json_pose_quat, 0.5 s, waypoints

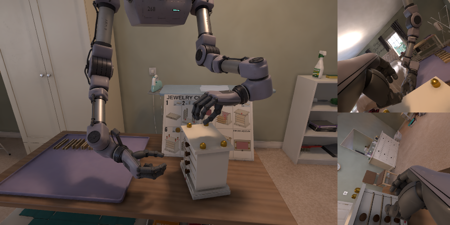R 439 -195 946, 27 96 0, 90 -26 -35, 30, tips 15 24 124, 23 70 125, 5 69 125, -11 40 66, -27 38 60. L 451 -46 1081, -16 -55 -82, 23 79 -57, 31, tips 15 -24 124, 22 -69 125, 5 -70 125, -13 -70 122, -33 -70 110. Base. Camera 953 -409 1329, -85 40 -35, 44 90 -2
{"right": {"position": [0.439, -0.195, 0.946], "rotation": [0.519, -0.631, -0.320, -0.481], "gripper": 0.030, "thumb": [0.015, 0.024, 0.124], "index": [0.023, 0.070, 0.125], "middle": [0.005, 0.069, 0.125], "ring": [-0.011, 0.040, 0.066], "little": [-0.027, 0.038, 0.060]}, "left": {"position": [0.451, -0.046, 1.081], "rotation": [0.041, -0.137, -0.944, 0.298], "gripper": 0.031, "thumb": [0.015, -0.024, 0.124], "index": [0.022, -0.069, 0.125], "middle": [0.005, -0.070, 0.125], "ring": [-0.013, -0.070, 0.122], "little": [-0.033, -0.070, 0.110]}, "base": [0.000, 0.000, 0.000]}

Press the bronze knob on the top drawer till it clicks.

{"right": {"position": [0.444, -0.203, 0.943], "rotation": [0.516, -0.631, -0.320, -0.483]}, "left": {"position": [0.451, -0.045, 1.082], "thumb": [0.014, -0.024, 0.124], "index": [0.023, -0.069, 0.125]}}
